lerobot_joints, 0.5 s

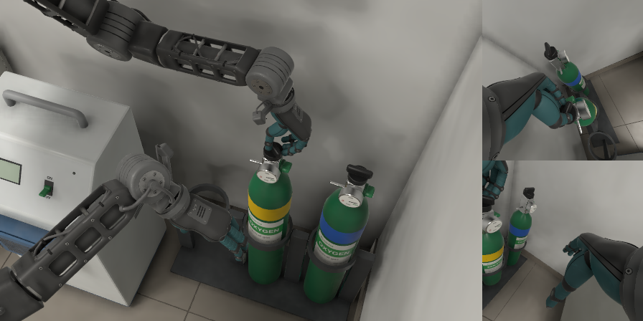R joints 37 14 -63 93 6 -81 63, 531 17 761, 0 0 -100, 100 0 0, 96, tips 15 -12 123, 21 106 124, 4 106 125, -13 107 122. L joints 30 17 -17 76 18 -86 20, 598 266 744, -36 -5 -93, -92 -14 36, 23, tips 18 -28 124, 19 -66 126, 3 -65 125, -12 -60 122. Torso joints 305. Base. Camera 712 -374 1682, -16 52 -84, 96 28 -1
{"right_j1.pos": 37.0, "right_j2.pos": 14.0, "right_j3.pos": -63.0, "right_j4.pos": 93.0, "right_j5.pos": 6.4, "right_j6.pos": -80.5, "right_j7.pos": 62.6, "right_grip.pos": 100, "right_thumb_x.pos": 14.9, "right_thumb_y.pos": -12.0, "right_thumb_z.pos": 123.1, "right_index_x.pos": 21.1, "right_index_y.pos": 105.7, "right_index_z.pos": 124.2, "right_middle_x.pos": 3.9, "right_middle_y.pos": 106.3, "right_middle_z.pos": 125.3, "right_ring_x.pos": -12.6, "right_ring_y.pos": 106.7, "right_ring_z.pos": 121.6, "left_j1.pos": 30.3, "left_j2.pos": 17.1, "left_j3.pos": -17.3, "left_j4.pos": 75.9, "left_j5.pos": 17.6, "left_j6.pos": -86.4, "left_j7.pos": 20.3, "left_grip.pos": 24, "left_thumb_x.pos": 18.4, "left_thumb_y.pos": -27.7, "left_thumb_z.pos": 124.0, "left_index_x.pos": 19.1, "left_index_y.pos": -65.5, "left_index_z.pos": 125.5, "left_middle_x.pos": 3.0, "left_middle_y.pos": -65.3, "left_middle_z.pos": 124.9, "left_ring_x.pos": -12.5, "left_ring_y.pos": -60.0, "left_ring_z.pos": 122.0, "t1.pos": 304.9, "forward.pos": 0.0, "left.pos": 0.0, "turn_left.pos": 0.0}

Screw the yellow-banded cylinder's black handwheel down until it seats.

{"right_j1.pos": 37.0, "right_j2.pos": 14.2, "right_j3.pos": -63.0, "right_j4.pos": 93.2, "right_j5.pos": 6.4, "right_j6.pos": -80.6, "right_j7.pos": 62.6, "right_grip.pos": 100, "right_thumb_x.pos": 14.9, "right_thumb_y.pos": -12.0, "right_thumb_z.pos": 123.1, "right_index_x.pos": 21.1, "right_index_y.pos": 105.6, "right_index_z.pos": 124.3, "right_middle_x.pos": 3.9, "right_middle_y.pos": 106.3, "right_middle_z.pos": 125.3, "right_ring_x.pos": -12.6, "right_ring_y.pos": 106.7, "right_ring_z.pos": 121.6, "left_j1.pos": 33.7, "left_j2.pos": 20.8, "left_j3.pos": -22.8, "left_j4.pos": 72.0, "left_j5.pos": 35.0, "left_j6.pos": -83.5, "left_j7.pos": -20.8, "left_grip.pos": 8, "left_thumb_x.pos": 15.5, "left_thumb_y.pos": -60.7, "left_thumb_z.pos": 110.0, "left_index_x.pos": 19.6, "left_index_y.pos": -43.0, "left_index_z.pos": 117.6, "left_middle_x.pos": 4.4, "left_middle_y.pos": -54.1, "left_middle_z.pos": 120.4, "left_ring_x.pos": -12.5, "left_ring_y.pos": -59.9, "left_ring_z.pos": 122.0, "t1.pos": 304.6, "forward.pos": 0.0, "left.pos": 0.0, "turn_left.pos": 0.0}
